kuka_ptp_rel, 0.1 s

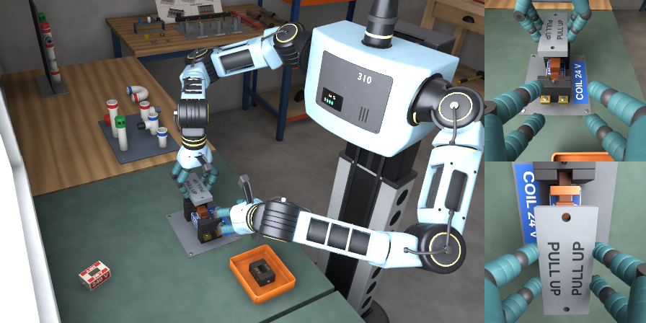R joints 52 55 -63 116 69 -95 66, 418 -212 110, 0 0 -100, 98 -20 0, 43, tips 19 -29 130, 19 31 131, -19 30 131, -19 -29 130. L joints 37 25 -46 95 -91 72 -148, 432 -42 143, -16 -80 -58, -98 20 0, 40, tips 19 28 131, 19 -28 131, -19 -28 131, -19 28 131. Torso joints 749. Base. Camera 917 518 815, -55 -61 -58, -76 64 5

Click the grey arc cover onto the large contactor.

R: PTP_REL {A1 -0.05, A2 -1.15, A3 -0.32, A4 -0.78, A5 -0.59, A6 0.04, A7 0.27}
R: GRIP(28.2)
L: PTP_REL {A1 -0.63, A2 1.49, A3 0.92, A4 0.82, A5 0.99, A6 0.14, A7 -0.64}
